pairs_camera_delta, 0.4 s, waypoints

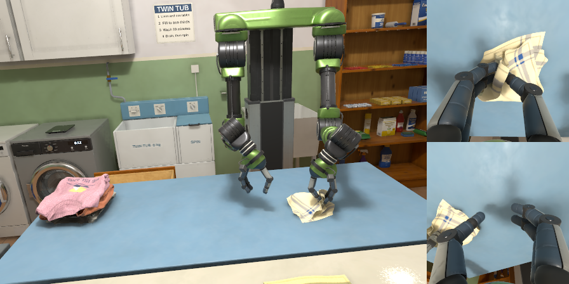R 160 172 1116, 16 94 31, -85 -3 53, 45, tips 0 -31 145, 12 31 146, -12 30 147. L 392 202 1092, 10 95 31, -99 6 13, 0, tips 0 9 146, 12 -7 147, -12 -8 148. Base. Camera 1458, -6 -95 -31

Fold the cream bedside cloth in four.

R: position x=+0 y=+0 z=+0 thumb thumb_x=+0 thumb_y=-1 thumb_z=+0 index index_x=+0 index_y=+1 index_z=+0 middle middle_x=+0 middle_y=+0 middle_z=+0 | L: position x=+0 y=-7 z=+0 rotation rx=+0.1 ry=+0.0 rz=+0.0 thumb thumb_x=+0 thumb_y=-30 thumb_z=-19 index index_x=+0 index_y=+23 index_z=-12 middle middle_x=+0 middle_y=+25 middle_z=-13 | base forward=+0 left=+0 turn_left=+0.0
